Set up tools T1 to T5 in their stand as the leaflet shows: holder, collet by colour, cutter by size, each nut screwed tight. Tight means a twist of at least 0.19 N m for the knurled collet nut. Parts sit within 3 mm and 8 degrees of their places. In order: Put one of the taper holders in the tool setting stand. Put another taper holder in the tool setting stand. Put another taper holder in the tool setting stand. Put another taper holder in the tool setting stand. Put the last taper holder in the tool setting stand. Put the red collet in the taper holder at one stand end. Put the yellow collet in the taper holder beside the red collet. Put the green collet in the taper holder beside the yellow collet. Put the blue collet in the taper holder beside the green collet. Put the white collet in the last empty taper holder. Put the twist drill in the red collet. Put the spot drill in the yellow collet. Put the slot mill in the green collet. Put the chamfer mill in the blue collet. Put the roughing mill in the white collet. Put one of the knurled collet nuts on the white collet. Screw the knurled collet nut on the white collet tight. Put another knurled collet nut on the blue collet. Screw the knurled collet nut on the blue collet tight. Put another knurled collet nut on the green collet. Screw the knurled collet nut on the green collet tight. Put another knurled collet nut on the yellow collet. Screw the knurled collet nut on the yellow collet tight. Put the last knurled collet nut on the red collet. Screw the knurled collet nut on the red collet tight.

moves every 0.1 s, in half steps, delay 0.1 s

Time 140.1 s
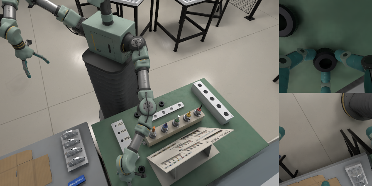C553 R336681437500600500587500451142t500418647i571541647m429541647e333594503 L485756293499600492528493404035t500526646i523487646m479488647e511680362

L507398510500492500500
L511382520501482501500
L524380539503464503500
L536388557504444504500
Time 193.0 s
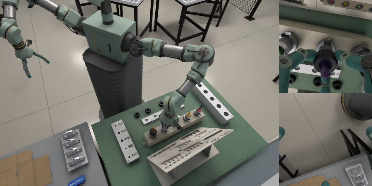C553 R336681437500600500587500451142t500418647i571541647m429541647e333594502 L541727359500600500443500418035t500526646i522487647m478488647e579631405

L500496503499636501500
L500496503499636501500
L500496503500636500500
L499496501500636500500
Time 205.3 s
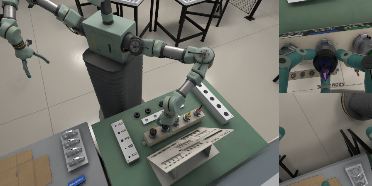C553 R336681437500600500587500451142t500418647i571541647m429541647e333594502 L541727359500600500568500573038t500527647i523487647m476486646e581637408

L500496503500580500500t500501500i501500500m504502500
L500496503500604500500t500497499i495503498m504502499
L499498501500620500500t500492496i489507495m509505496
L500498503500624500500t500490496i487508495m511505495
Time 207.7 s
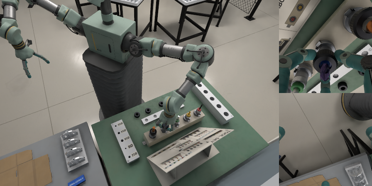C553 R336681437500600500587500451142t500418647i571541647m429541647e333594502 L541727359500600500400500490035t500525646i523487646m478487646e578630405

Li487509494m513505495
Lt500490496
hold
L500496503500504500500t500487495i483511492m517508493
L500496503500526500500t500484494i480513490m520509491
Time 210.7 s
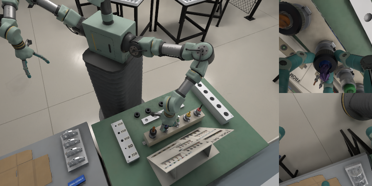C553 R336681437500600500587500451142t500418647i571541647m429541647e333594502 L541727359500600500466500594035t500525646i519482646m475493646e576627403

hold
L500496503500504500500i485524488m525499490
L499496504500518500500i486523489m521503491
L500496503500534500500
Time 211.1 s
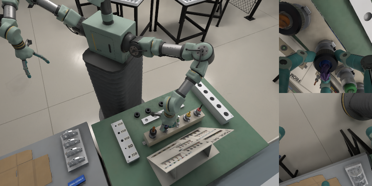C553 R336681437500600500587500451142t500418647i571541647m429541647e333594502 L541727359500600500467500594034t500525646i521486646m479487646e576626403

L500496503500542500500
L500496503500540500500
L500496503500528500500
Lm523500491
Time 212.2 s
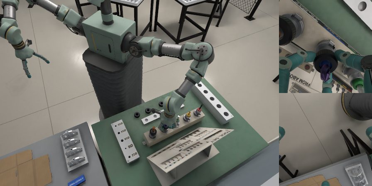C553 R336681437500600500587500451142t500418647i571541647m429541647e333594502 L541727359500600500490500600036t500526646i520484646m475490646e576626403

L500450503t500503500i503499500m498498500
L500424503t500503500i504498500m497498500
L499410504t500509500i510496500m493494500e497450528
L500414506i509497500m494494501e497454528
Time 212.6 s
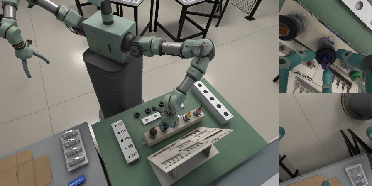C553 R336681437500600500587500451142t500418647i571541647m429541647e333594502 L541719358500600500492500600044t500530647i524483646m473488646e575618406

L499426504i507499500m496495501
L500454503
Lm499498500
hold
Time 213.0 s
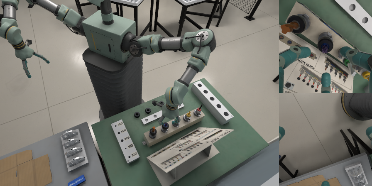C553 R336681437500600500587500451142t500418647i571541647m429541647e333594502 L541707359500600500492500600058t500537647i532481646m468482647e574613410

hold
hold
hold
hold
B497498502
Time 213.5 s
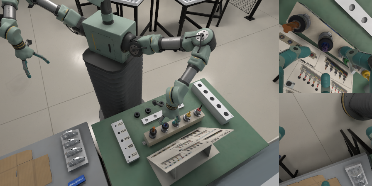C553 R336681437500600500587500451142t500418647i571541647m429541647e333594502 L541707359500600500492500600059t500537647i532481646m467481647e574613410

B487493509
B474486519
B462479528
B453474534
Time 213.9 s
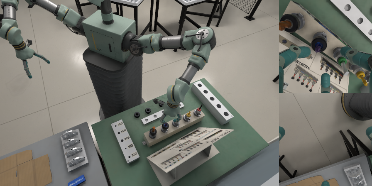C553 R338682439500600501589500454142t500418647i571541647m429541647e332594508 L545708368500600501488499599059t500537647i532481646m467481647e578612427

B448471537
B449472536
B455475532
B465480526
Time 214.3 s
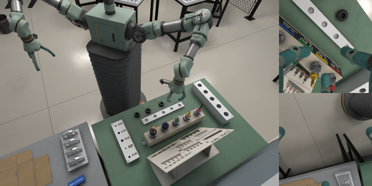C553 R343681455500600499593500464142t500418647i571541647m429541647e330594518 L556706405500600500478500598059t500537647i532481646m467481647e583613462

B478487517
B491495508
hold
hold
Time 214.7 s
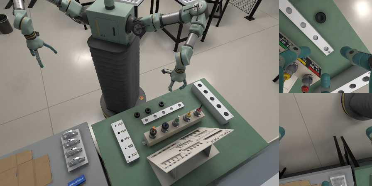C553 R343681458500600500595500468142t500418647i571541647m429541647e329594520 L559707418500600500474500597059t500537647i532481646m467481647e583613473

hold
hold
hold
hold
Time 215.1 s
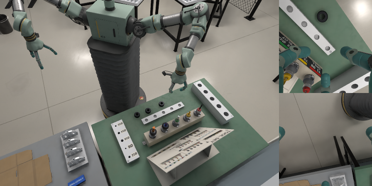C553 R344681456500600500595500468142t500418647i571541647m429541647e329594520 L560707416500600500474499597059t500537647i532481646m467481647e583613473

hold
hold
hold
hold
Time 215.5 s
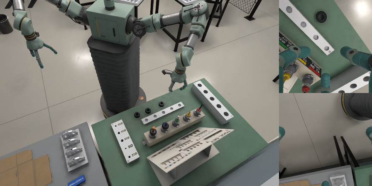C553 R344681457500600500595500468142t500418647i571541647m429541647e329594520 L559707417500600500474500597059t500537647i532481646m467481647e583613473

hold
L468516492500466500500
L437536481500436500500
L418550473500418500500
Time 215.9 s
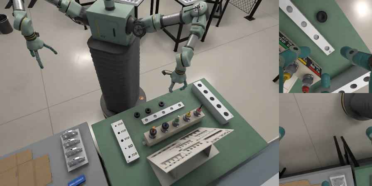C553 R344681457500600500595500468142t500418647i571541647m429541647e329594520 L557709416500600500465500594059t500537647i532481646m467481647e584617469

L421546473500420500500e511596442
L428542475500426500500e511618448
L438534479499436499500
L452528485497446500500
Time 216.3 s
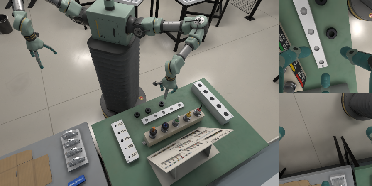C553 R344681457500600500595500468142t500418647i571541647m429541647e329594520 L543717411500600501426499567059t500537647i532481646m467481647e585635460

L462522490497454500500
L463520491499458501500e472480454
L461520488500460500500e463456444
L454522487500456500500e453454434
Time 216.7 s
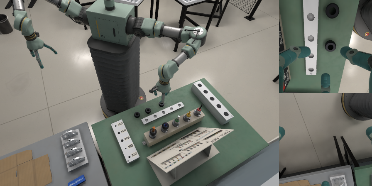C553 R344681457500600500595500468142t500418647i571541647m429541647e329594520 L537722408500600500411500546059t500537647i532481646m467481647e584638455

L439532481499440501500e439462420
L423542475499424501500e426478407
L408556469499406501500e412498396
L397562466499396501500e407522395
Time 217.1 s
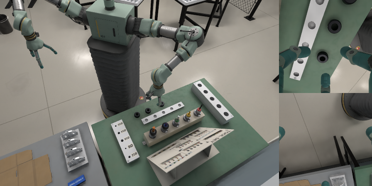C553 R344681457500600500595500468142t500418647i571541647m429541647e329594520 L525729404501600501400501507059t500537647i532481646m467481647e570631437

L393564465499390501500e394522397
L393562465499392501500e366500396
L403560469499398501500e330468400
L417554475500408500500e306454413
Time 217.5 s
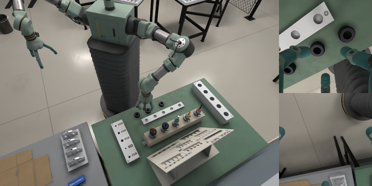C553 R344681457500600500595500468142t500418647i571541647m429541647e329594520 L507740398500600501416501446059t500537647i532481646m467481647e547631419

L444538482497430500500e334460441
L472518488497458500500e399478470
hold
hold
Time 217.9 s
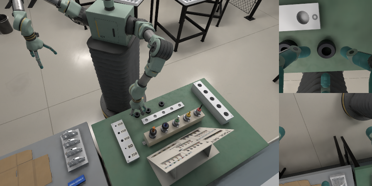C553 R343682457500600500595500468142t500418647i571541647m429541647e329594521 L497747394500600501443501418059t500537647i532481646m467481647e526626412

hold
hold
hold
Lt500496500i497502500m504502500
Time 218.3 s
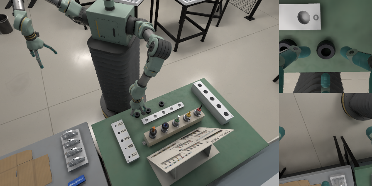C553 R344681457500600500595500468142t500418647i571541647m429541647e329594520 L497747394500600500443500418059t500537647i532481646m467481647e526626412

Lt500495500i496503500
Lt500495500m504502500
L501498504t500495500i496502500m504503500
Lt500495500i496502500m504503500
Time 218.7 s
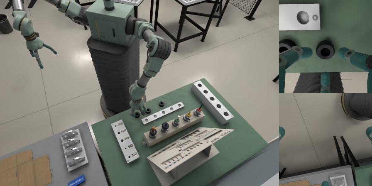C553 R344681457500600500595500468142t500418647i571541647m429541647e329594520 L497747394500600500443500418050t500532647i529484646m471483647e526626412

Lt500495500i496502500m504502500
Lt500495500i496502500m504502500
Lt500495500i496502500m504502500
Lt500495500i496502500m504502500
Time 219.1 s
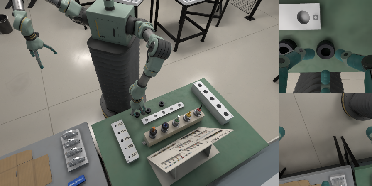C553 R344681457500600500595500468142t500418647i571541647m429541647e329594520 L497747394500600500443500418038t500526647i524486646m476486647e526626412

Lt500495500i496502500m504502500
L503498503t500495500i496502500m504502500
Lt500495500i496502500m504503500
Lt500495500i496503500m504503500
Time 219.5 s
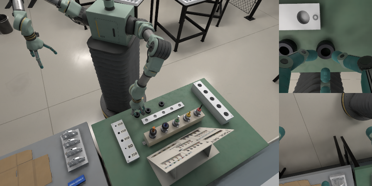C553 R344681457500600500595500468142t500418647i571541647m429541647e329594520 L497747394500600500443500418027t500519647i520488646m480489647e526626412

Lt500495500i496503500m504503500
Lt500495500i496503500m505502500
Lt500495500i496502500m505502500
Lt500495500i496502500m505502500
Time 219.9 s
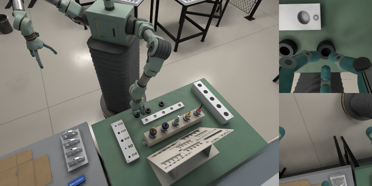C553 R344681457500600500595500468142t500418647i571541647m429541647e329594520 L497747394500600500443500418016t500513647i515491647m485492647e526626412

Lt500495500i496502500m505503500
Lt500495500i496503500m505503500
Lt500495500i495503500m505503500
Lt500508500i502499500m496498500
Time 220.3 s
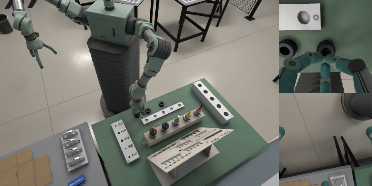C553 R344681457500600500595500468142t500418647i571541647m429541647e329594520 L497747394500600500443500418004t500507647i511494647m491494647e526626412

Lt500516500i511494500m488493499
Lt500525500i518489500m481489500
Lt500523500i520488500m480489500
hold
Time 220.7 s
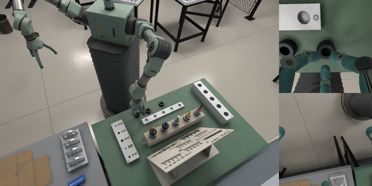C553 R344681457500600500595500468142t500418647i571541647m429541647e329594520 L497747394500600500443500418035t500526647i522488647m478487647e526626412

hold
hold
Lt500501500
R501498501 L500496503
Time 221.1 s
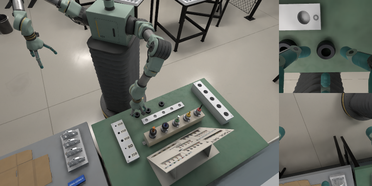C553 R344681457500600500595500468142t500418647i571541647m429541647e329594520 L497747394500600500443500418059t500537647i533481647m468482647e526626412

R501502501
R501510501e500514492 Le500504503
R500520503e500524494 Le504508507
R501530504e500536494 Le510512510
R501536504e501542496 L501494501e513512513
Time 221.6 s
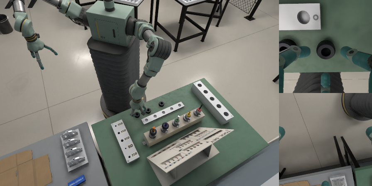C553 R344685457500600500595500468142t500418647i571541647m429541647e329597520 L497747394500600500443500418059t500537647i533481647m468482647e526626413

R501540501e502546493 Le514514514
R501544501e502550493 Le514516517
R501544501e502550493 Le514518517
R501544501e500548494 L500498503e514518517
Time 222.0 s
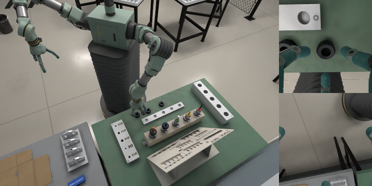C553 R344693457500600500595500468142t500418647i571541647m429541647e329605520 L497747394500600500443500418059t500537647i533481647m468482647e529628416

R501540501e500544494 Le513518516
R501534501e500538494 Le510518513
R500528503e500532494 L500498503e507514510
R500520503e500524494 Le504512507
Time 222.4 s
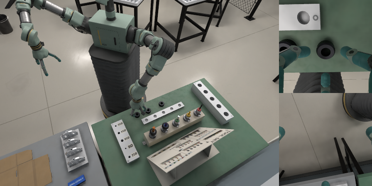C553 R344700457500600500595500468142t500418647i571541647m429541647e329612520 L497747394500600500443500418059t500537647i533481647m468482647e531631419

hold
hold
hold
hold
R503500503
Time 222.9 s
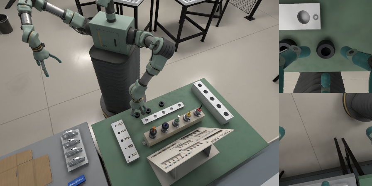C553 R344701457500600500595500468142t500418647i571541647m429541647e329614520 L497747395500600500443500418059t500537647i533481647m468482647e532631419

hold
L501500501t500498500i498501500m502501500
L501514501t500494500i495503500m505502500e503520492
L501534501e507540485
L501550501t500494500i495503500m505503500e512556480
